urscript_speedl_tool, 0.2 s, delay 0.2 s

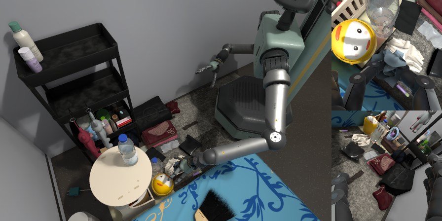R 265 984 1030, -60 34 -72, -71 -63 30, 126, tips 0 -75 145, 23 74 147, 0 74 147, -23 74 147. L 49 1129 438, -46 87 19, 39 0 92, 0, tips 0 13 146, 23 -91 138, 0 -3 148, -23 -91 138. Camera 1352, -2 80 61, 100 2 0

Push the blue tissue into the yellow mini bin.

speedl(in_tool([0.000, 0.000, 0.000, 0.00, 0.00, 0.00]), a=5) # right
rq_move(0) # right
set_thumb([0.000, 0.000, 0.000]) # right
set_index([0.000, 0.000, 0.000]) # right
set_middle([0.000, 0.000, 0.000]) # right
set_ring([0.000, 0.000, 0.000]) # right
speedl(in_tool([0.047, 0.044, 0.085, 0.08, -0.27, 0.04]), a=5) # left
rq_move(255) # left
set_thumb([0.000, 0.000, 0.000]) # left
set_index([0.000, -0.022, -0.015]) # left
set_middle([0.000, 0.000, 0.000]) # left
set_ring([0.000, 0.000, 0.000]) # left
